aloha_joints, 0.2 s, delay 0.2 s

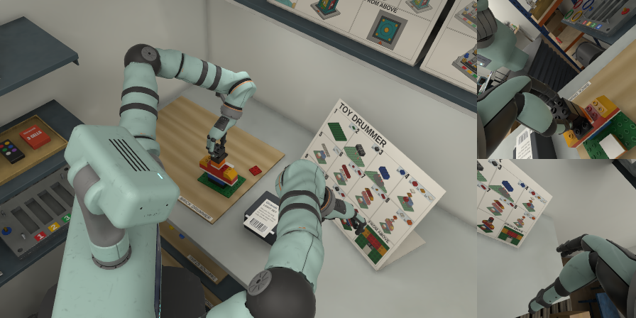R joints 135 27 -101 91 -108 78 -111, 460 84 326, 0 0 -100, 100 0 0, 81, tips 13 -10 103, 18 89 104, 3 90 105. L joints 29 116 -54 101 -77 108 2, 231 502 169, 1 0 -100, 66 75 1, 26, tips 12 -19 104, 17 -57 105, 4 -58 105. Torso joints 300. Base. Camera 194 -455 1140, 7 68 -73, 100 -9 1
[0.509, 2.029, -0.945, 1.758, -1.340, 1.881, 0.042, 0.32, 0.012, -0.019, 0.104, 0.017, -0.057, 0.105, 0.004, -0.058, 0.105, 2.353, 0.474, -1.768, 1.595, -1.877, 1.368, -1.930, 1.00, 0.013, -0.010, 0.103, 0.018, 0.089, 0.104, 0.003, 0.090, 0.105, 0.300, 0.000, 0.000, 0.000]

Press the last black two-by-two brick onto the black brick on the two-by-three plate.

[0.503, 2.017, -0.951, 1.752, -1.342, 1.871, 0.043, 0.13, 0.015, -0.042, 0.097, 0.017, -0.043, 0.101, 0.003, -0.050, 0.103, 2.354, 0.470, -1.768, 1.588, -1.875, 1.369, -1.934, 1.00, 0.013, -0.010, 0.103, 0.018, 0.089, 0.104, 0.003, 0.090, 0.105, 0.300, 0.000, 0.000, -0.001]
